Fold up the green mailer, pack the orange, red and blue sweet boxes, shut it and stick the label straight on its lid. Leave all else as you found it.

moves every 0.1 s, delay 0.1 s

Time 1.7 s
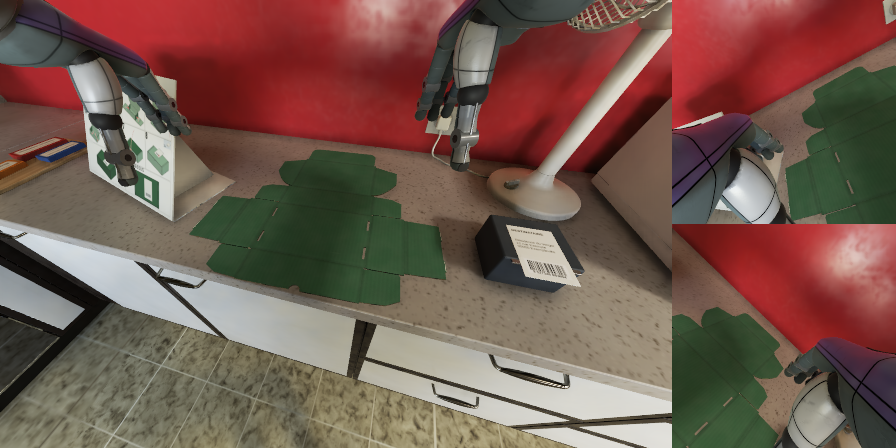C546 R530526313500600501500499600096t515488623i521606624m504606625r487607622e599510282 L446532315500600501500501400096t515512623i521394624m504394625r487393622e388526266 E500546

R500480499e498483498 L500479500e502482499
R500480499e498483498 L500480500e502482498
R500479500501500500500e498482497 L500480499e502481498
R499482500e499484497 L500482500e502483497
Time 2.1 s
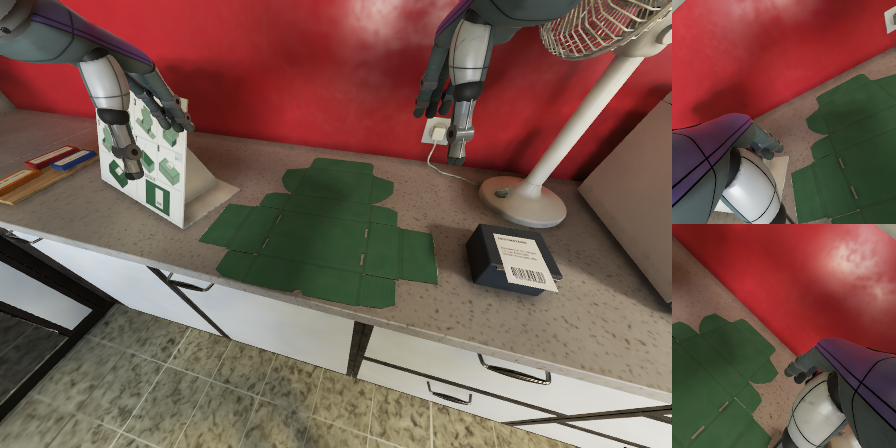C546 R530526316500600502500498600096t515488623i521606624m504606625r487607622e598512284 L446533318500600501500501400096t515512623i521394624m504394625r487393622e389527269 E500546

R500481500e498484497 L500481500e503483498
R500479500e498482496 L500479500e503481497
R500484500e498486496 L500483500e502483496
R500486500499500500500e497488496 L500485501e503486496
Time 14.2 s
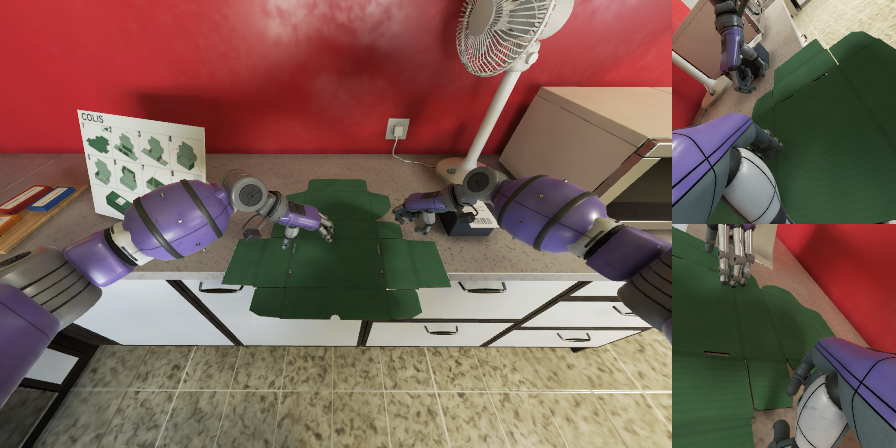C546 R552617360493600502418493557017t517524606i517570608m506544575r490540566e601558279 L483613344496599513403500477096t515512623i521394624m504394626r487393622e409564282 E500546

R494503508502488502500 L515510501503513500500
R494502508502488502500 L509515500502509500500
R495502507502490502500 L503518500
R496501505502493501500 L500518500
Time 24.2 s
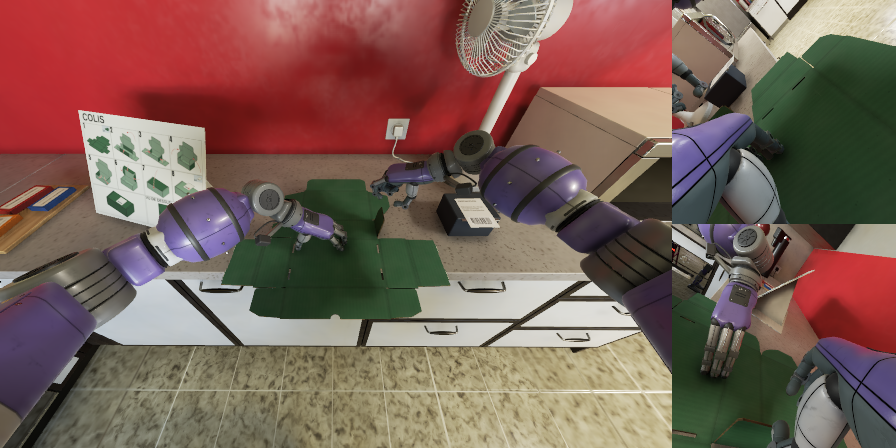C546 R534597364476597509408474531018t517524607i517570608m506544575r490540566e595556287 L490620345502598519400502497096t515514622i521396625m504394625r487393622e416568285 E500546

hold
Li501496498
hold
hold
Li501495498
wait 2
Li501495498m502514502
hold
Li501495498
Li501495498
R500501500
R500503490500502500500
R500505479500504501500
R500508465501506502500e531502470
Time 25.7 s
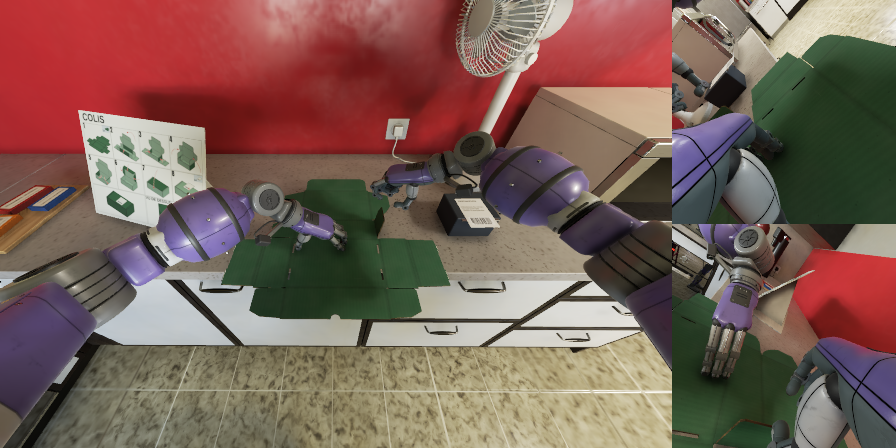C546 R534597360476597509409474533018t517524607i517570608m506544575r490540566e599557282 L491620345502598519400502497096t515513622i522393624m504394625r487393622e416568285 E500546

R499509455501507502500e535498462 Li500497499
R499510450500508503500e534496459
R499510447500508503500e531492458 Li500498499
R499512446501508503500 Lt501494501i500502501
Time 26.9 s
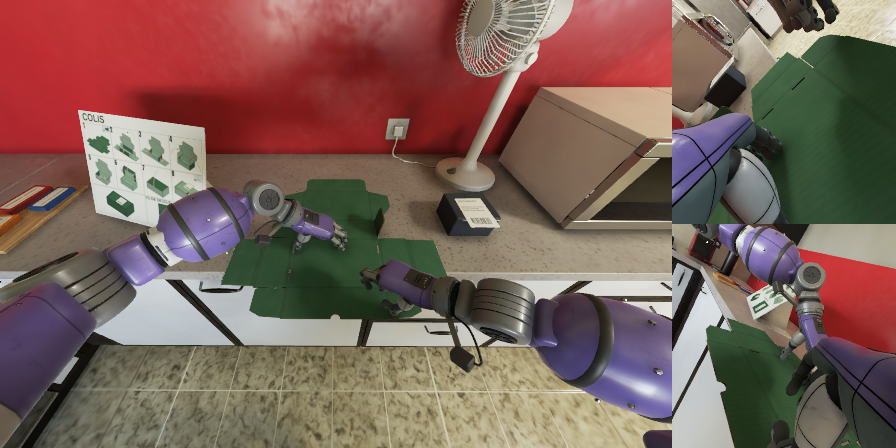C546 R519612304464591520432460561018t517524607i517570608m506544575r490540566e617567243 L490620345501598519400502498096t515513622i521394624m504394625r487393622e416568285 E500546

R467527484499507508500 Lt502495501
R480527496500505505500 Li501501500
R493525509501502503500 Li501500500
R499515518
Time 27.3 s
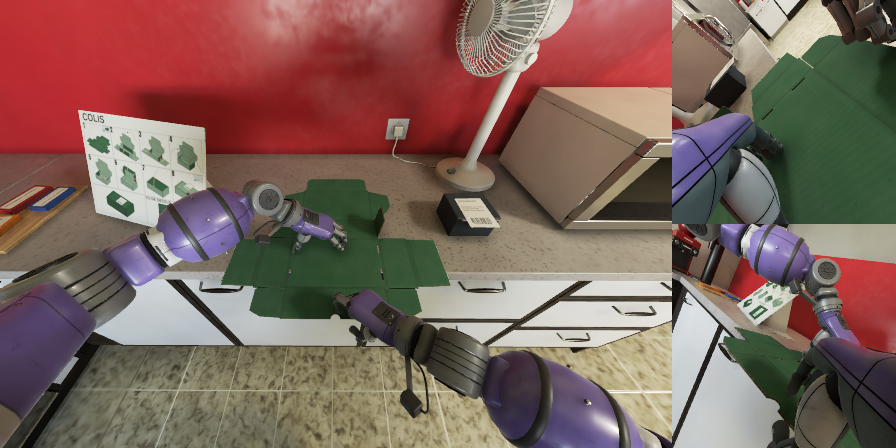C546 R505624298456587523444454568018t517524607i517570608m506544575r490540566e603587232 L490620345502598519400502498096t515513622i521396625m504394626r487393622e416568285 E500546

R500501522500500500500 L497514499i501498499
R500485518498500498500 Lm502512501
R500473512496499496500 Li500497499
R500469512496499495500
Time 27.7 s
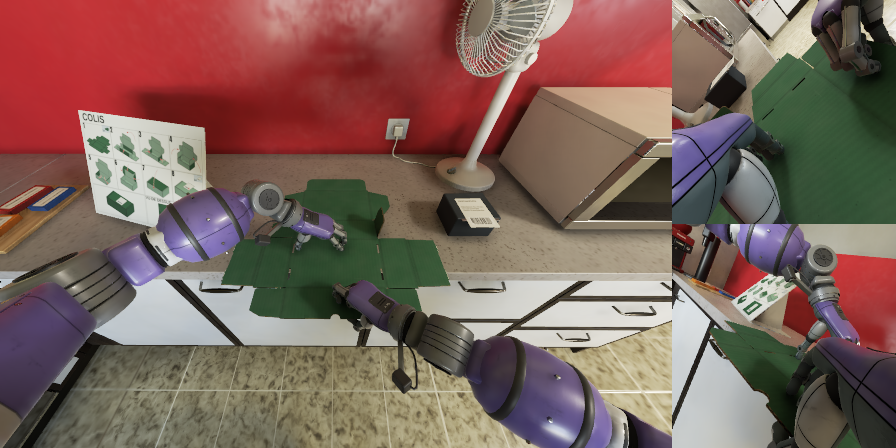C546 R505622305457588521443455569019t517523607i517570608m506544575r490540566e604585241 L491620345502598519400502498096t515513622i521397625m504394626r487393622e416568285 E500546

R499469518496499496500t499502498 Li500496499
R499473526497499497500t498503498
R500478531
R503487532501501499500t497504498
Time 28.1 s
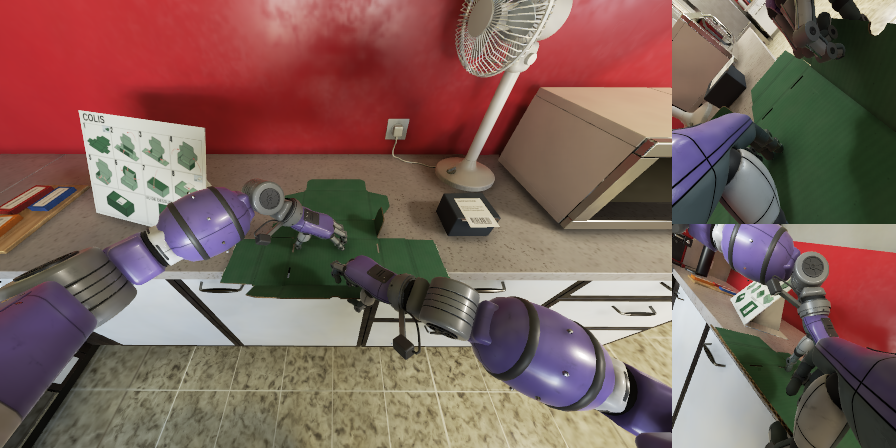C546 R505612311461590517440461570019t519522607i517570608m506544575r490540566e604582251 L490620346501598519400502498096t515513622i521394624m504394625r487393622e416568285 E500546

R507494532502504498500 Lt502495501m502511502
R513500532505508497500
R518506528507511496500t497505498
R520511525507512495500 Li501500500
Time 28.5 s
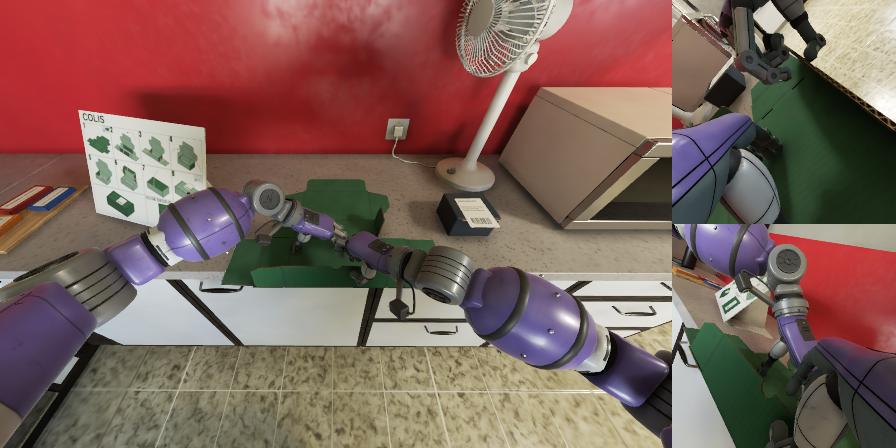C546 R509609325465591524445459573018t518524606i517570608m506544575r490540566e602582255 L490620345501598519400502498096t515513622i521393624m504394625r487393622e416568285 E500546

R519513521506512495500t497503499 Li501501500
R515514516505510495500t497501500
R511513512504507496500e494508494
R504506505501502499500t496498502 Li500502501
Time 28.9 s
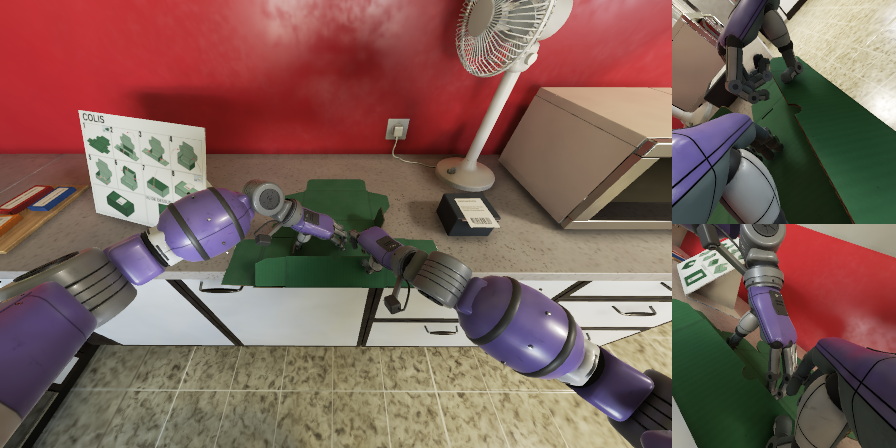C546 R516613333476590536454456577013t519529603i517570608m506544575r490540566e599587252 L490620346501598519400502498096t515512622i522393623m504394625r487393622e416568285 E500546

R497500499498496501500t495496503 Lt503496501i499503501
R488494491495491503500t495494504 Lm503510502
R482489483493488505500t497494504 Li499503500
R480489476492487506500t499496503 Li500504501
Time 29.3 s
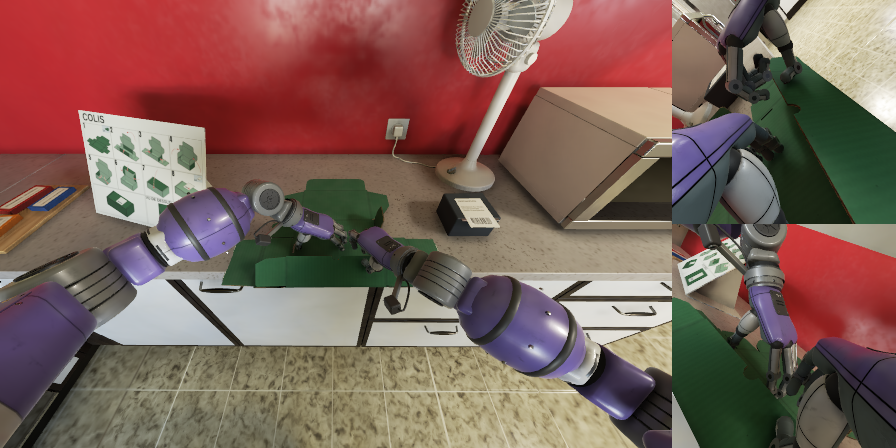C546 R513611330471591531449458575016t514525606i517570608m506544575r490540566e601583255 L490620345501598519400502498096t515513622i521395624m504395625r487393622e416568285 E500546

R481493472493487505500 Li500504501
R486492470495490504500t501499500 Li500506502m503508502
R492487468496494502500t502500500 Li500507502
R503481469t502501499 Li500508502
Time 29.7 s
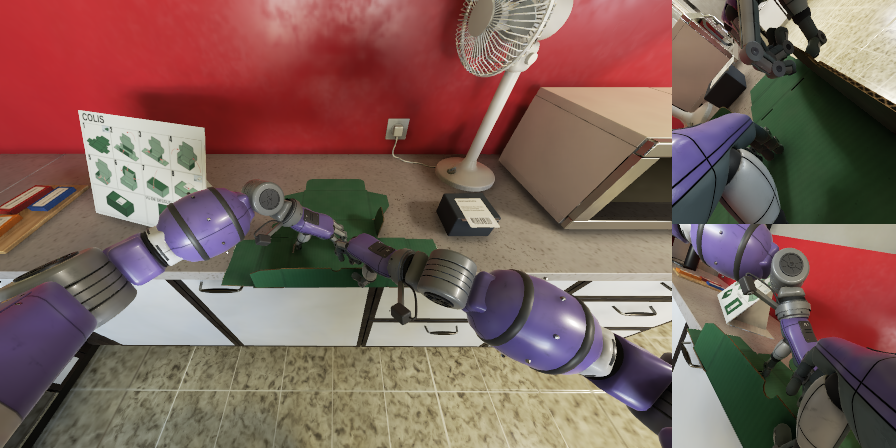C546 R506606317462591518441461570019t514522608i517570608m506544575r490540566e605579254 L490620345502598519400502498096t515513622i521396624m504395625r487393622e416568285 E500546

R515477474t502502499 Li500509502m502507502
R528480482499495498500 Li500510502
R535487488499491495500 Li500511503
R533494494499488493500 Lm502506502
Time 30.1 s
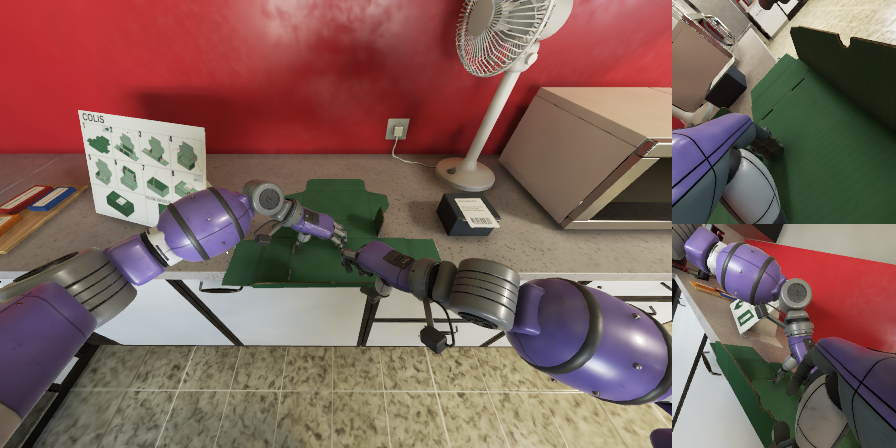C546 R514598306463592515436463567018t516524607i517570608m506544575r490540566e617565249 L491620346502598519400502498096t515513622i521398625m504395626r487393622e416568285 E500546

R527499496499485491500
R524501498499484491500 Lm502505501
R524502498499484491500
R523502498499485490500 Lm502504501
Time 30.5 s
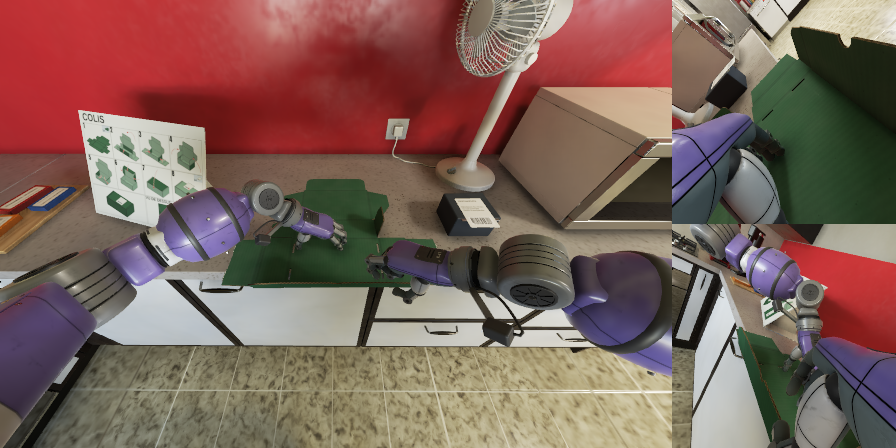C546 R526597304472596508420472554017t517524607i517570608m506544575r490540566e622553249 L491620345502598519400503498096t515513622i521399626m504396626r487393622e416568285 E500546

R522502498499485490500
R522502497499484490500 Lm502503501
R523502497500484490500
R522502497499484491500
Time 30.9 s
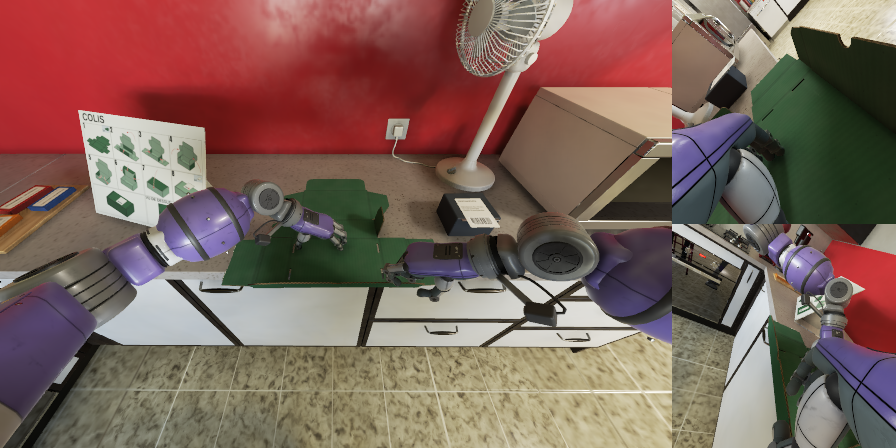C546 R537598301487599502406487531017t517524607i517570608m506544575r490540566e624547248 L491620345502598519400503498096t515513622i520399626m504395626r487393622e416568285 E500546

R521501497499485491500 Lm502502500
R517501498499488493500 Li501510502
R513501499499491495500
R506501500500496497500 Lm501501500
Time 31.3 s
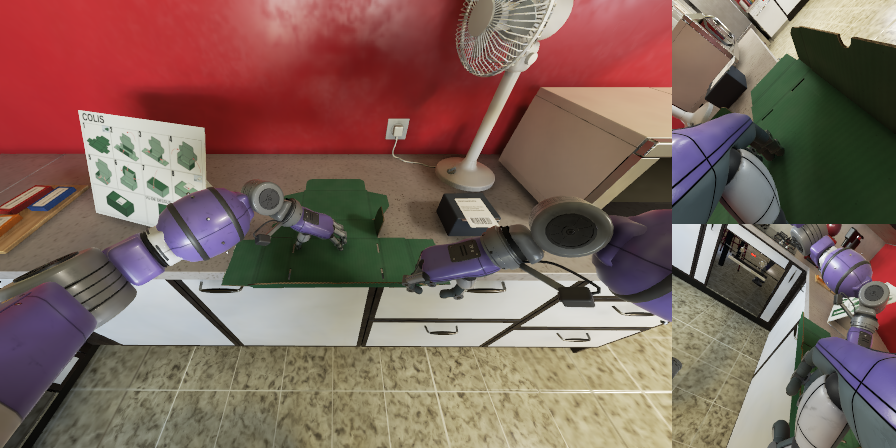C546 R546598300497600500401497513017t517524607i517570608m506544575r490540566e624546249 L490620345502598519400502498096t515513622i520399625m505395626r487393622e416568285 E500546

R502501501500499498500
hold
hold
Lm500500501
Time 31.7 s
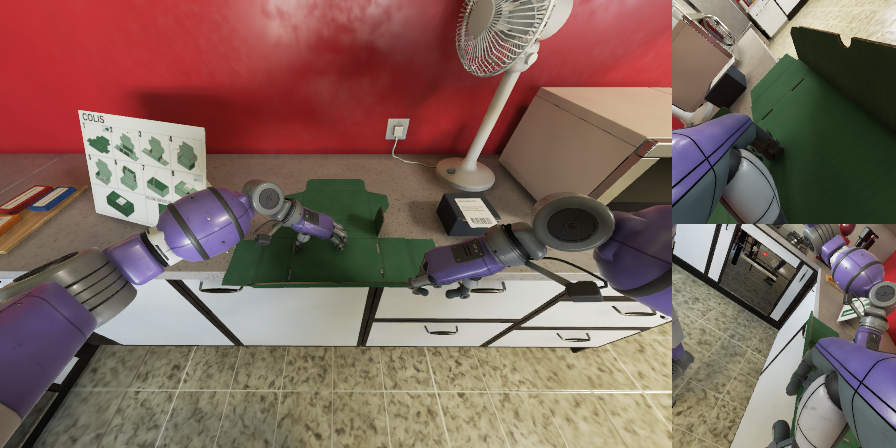C546 R547598300500600500400500509017t517524607i517570608m506544575r490540566e624545249 L490620345502598519400502498096t515512622i520398625m505395625r487393622e416568285 E500546

hold
hold
Li502510502m500499500
Lt503496501
hold
Li502511503m499498500
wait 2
Li502510502
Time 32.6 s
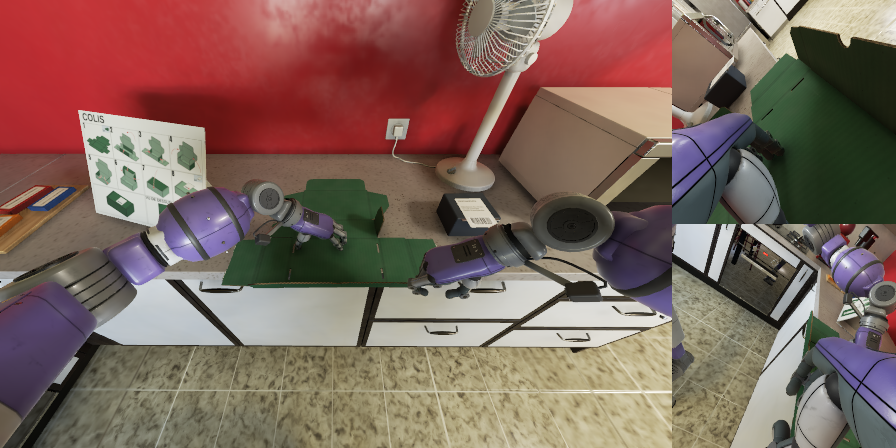C546 R547598300500600500400500509017t517524607i517570608m506544575r490540566e624546249 L490620345502598519400502498096t515512622i520398626m504394625r487393622e416568285 E500546

hold
Li503509502
Lm500499500
Li503510502
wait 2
Li503511503m500501500
Li503512503
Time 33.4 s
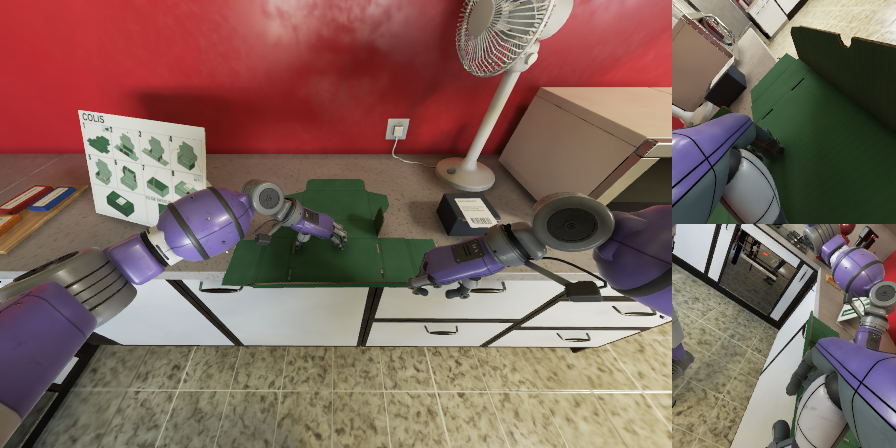C546 R547598300500600500400500509017t517524607i517570608m506544575r490540566e624546249 L490620345502598519400502497096t515512622i521398625m504393626r487393622e416568285 E500546

Li503511503
Ri500500501
Rt501497506i499505508m500500506r500500502
Rt502486515i500517516m499506525r500500518 Li502510502
Rt500473516i503529514m498531544r498515543 Li502509502
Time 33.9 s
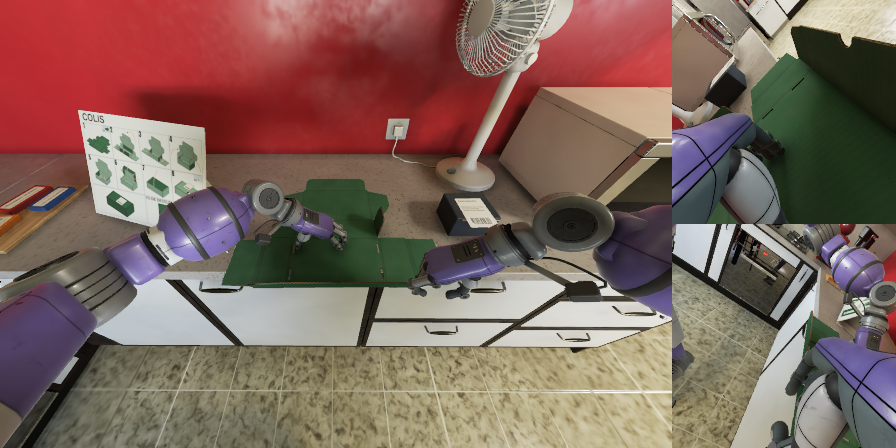C546 R547598300500600500400500509021t517522611i516574614m506543579r490539568e624546249 L490620346501598519400502497096t515512622i521398626m504394626r487393622e416568285 E500546

Rt499471509i503524507m500554540r497547551
Rt499480502i502513501m499554523r497559533 Li503509502
Rt498491499m499533504r500544510
Rt498496499m499514500r501520499
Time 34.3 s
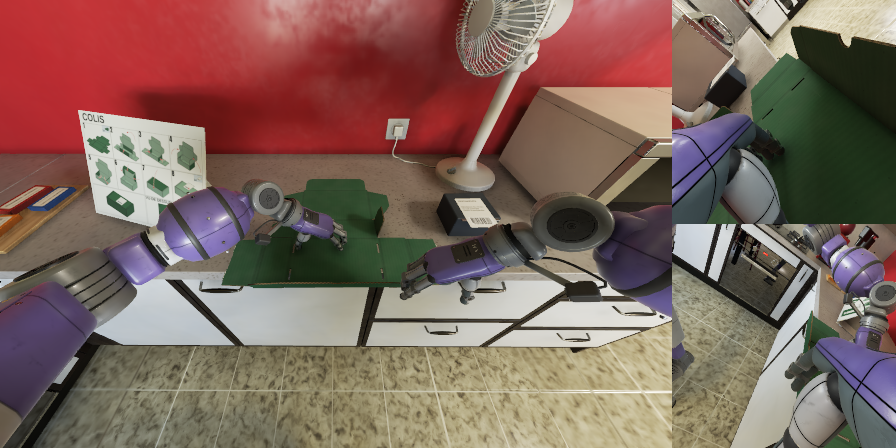C546 R547598300500600500400500509096t517490624i520604624m505598626r487590624e624546249 L490620345502598519400502497096t515512622i521398625m504394626r487393622e416568285 E500546

Ri501501500r500511498
Rr500507499
hold
Li503510502
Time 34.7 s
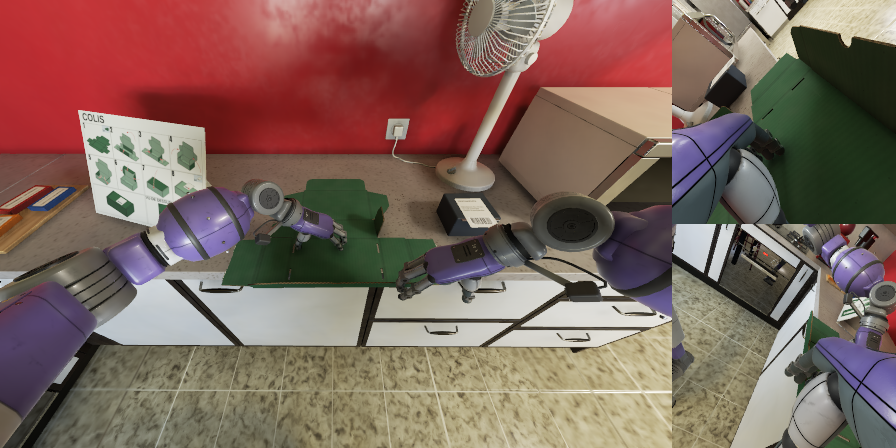C546 R547598300500600500400500509096t515488623i521606624m504607626r488607622e624546249 L490620346502598519400502497096t515512622i521398625m504394626r487393622e416568285 E500546

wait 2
R500502502t500503501i500499500m500499500 Li502512503
R502510503500499500500t500509501i500494501m500493499r500494500 Lt503496501
R503520504i500490501m500488500r500488500 Li502511503
R504532505t500506501i500492500m500488500r500489500e498507502
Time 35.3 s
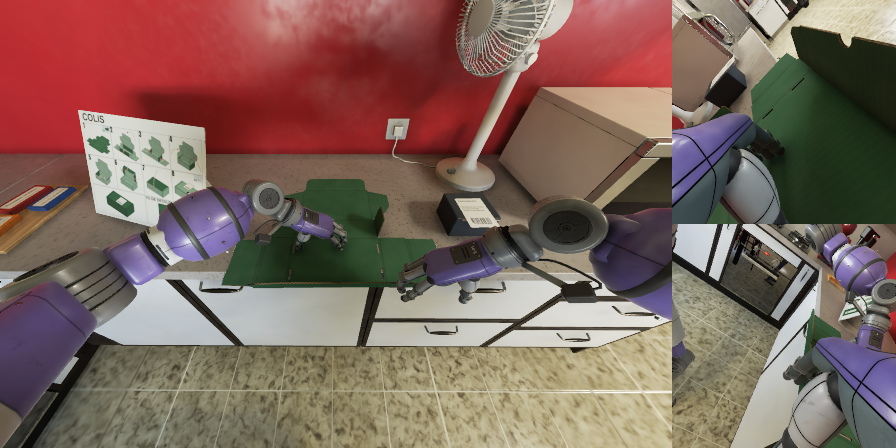C546 R548603300500600500400500508088t515496624i521597627m504600625r488600622e623547249 L490620346502598519400502497096t515512622i521398625m504394626r487393622e416568285 E500546

R506538506t500505500i500494499m500495500r500496500
R511532511t500505500i500499499m500496500r500497500
R516524518i500499500m500498500 Li503509502
R514512527t500502500i500499500m500498500
